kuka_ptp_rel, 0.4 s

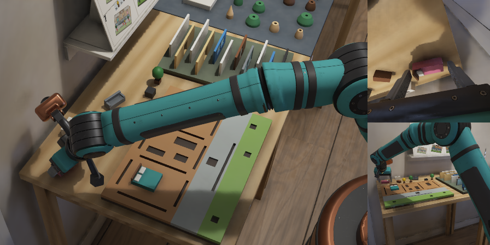R joints -8 29 81 -27 49 58, 1008 61 783, 41 -29 -87, 57 82 0, 78. Camera 702 810 1830, 2 -66 -75, -99 -9 5

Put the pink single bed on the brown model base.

PTP_REL {A1 0.00, A2 0.01, A3 -0.10, A4 0.00, A5 0.20, A6 -0.12}
GRIP(49.4)
